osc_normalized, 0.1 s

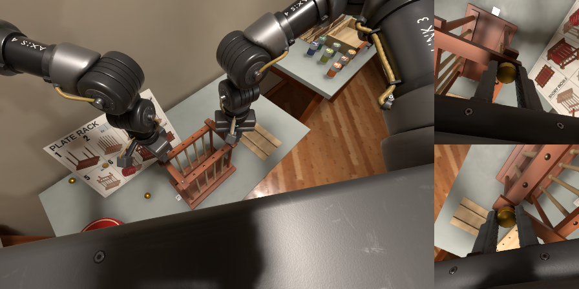R 398 -117 1074, 0 -1 -100, 15 99 -1, 24. L 378 120 1075, 1 0 -100, 73 68 0, 26. Base. Head -11 61. Camera 114 -12 1574, 47 -9 -88, -18 -98 0

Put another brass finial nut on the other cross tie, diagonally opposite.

[0.000, -0.005, -0.020, 0.000, 0.000, 0.000, 1.00, 0.001, -0.004, -0.013, 0.000, 0.000, 0.000, 0.99, 0.000, 0.000, 0.000, 0.000, 0.000]
